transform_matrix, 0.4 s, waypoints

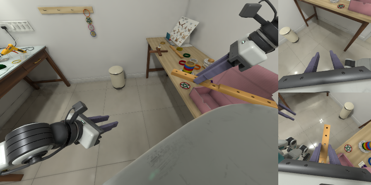R 268 -409 251, 43 18 -89, 39 -92 0, 29. L 377 -32 79, 28 -58 -76, -90 -44 0, 46. Base. Head -32 47. Camera 138 -41 487, 58 -36 -73, -52 -85 0
right matrix: 0.814 0.394 0.427 0.268 0.348 -0.919 0.184 -0.409 0.465 -0.002 -0.885 0.251; gripper: 0.029
left matrix: 0.331 -0.900 0.283 0.377 -0.687 -0.435 -0.582 -0.032 0.647 -0.002 -0.763 0.079; gripper: 0.046
base: 0.000 0.000 0.000
head: -0.550 0.818

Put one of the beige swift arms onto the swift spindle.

right matrix: 0.814 0.393 0.428 0.266 0.347 -0.920 0.184 -0.409 0.466 -0.002 -0.885 0.251; gripper: 0.020
left matrix: 0.331 -0.900 0.283 0.377 -0.688 -0.436 -0.580 -0.033 0.646 -0.003 -0.764 0.079
base: 0.000 0.000 0.033
head: -0.548 0.818
